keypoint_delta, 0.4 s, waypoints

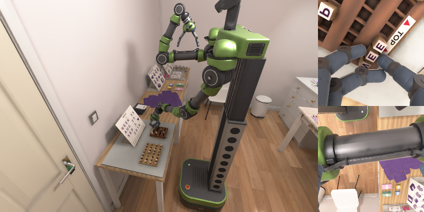R 209 244 1183, 0 100 0, -98 0 22, 126, tips 0 -75 146, 12 74 147, -12 74 147. L -76 981 1108, -4 100 0, -97 -4 -26, 1, tips 0 16 145, 12 -15 146, -12 12 128. Base. Camera 1831, -2 56 83, 100 3 0

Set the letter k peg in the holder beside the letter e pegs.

R500500500500500500500500500 L500481497504501502496500500t500500500i500500500m500501500 B500500500
